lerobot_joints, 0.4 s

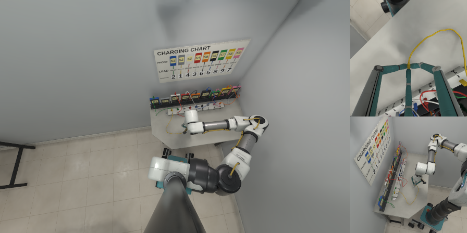R joints 74 35 -99 142 63 -93 65, 351 -42 65, 8 -3 -100, 74 67 4, 6, tips 0 -9 199, 9 5 199, -8 4 198. Torso joints 429. Base. Camera 37 3 1078, 35 8 -93, 20 -98 0
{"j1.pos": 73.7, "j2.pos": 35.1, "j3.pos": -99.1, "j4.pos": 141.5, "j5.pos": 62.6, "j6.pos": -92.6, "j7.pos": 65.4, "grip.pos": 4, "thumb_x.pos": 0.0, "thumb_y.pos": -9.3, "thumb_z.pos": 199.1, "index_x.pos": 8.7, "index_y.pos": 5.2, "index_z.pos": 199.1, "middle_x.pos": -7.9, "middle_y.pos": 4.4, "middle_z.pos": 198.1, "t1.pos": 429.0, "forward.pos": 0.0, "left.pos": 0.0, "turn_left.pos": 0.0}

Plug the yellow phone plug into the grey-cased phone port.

{"j1.pos": 75.4, "j2.pos": 21.9, "j3.pos": -101.6, "j4.pos": 139.4, "j5.pos": 62.2, "j6.pos": -92.2, "j7.pos": 54.8, "grip.pos": 0, "thumb_x.pos": 1.0, "thumb_y.pos": -1.4, "thumb_z.pos": 196.2, "index_x.pos": -0.5, "index_y.pos": -5.6, "index_z.pos": 194.0, "middle_x.pos": -6.6, "middle_y.pos": 4.2, "middle_z.pos": 197.9, "t1.pos": 428.6, "forward.pos": -0.1, "left.pos": 0.0, "turn_left.pos": 0.0}
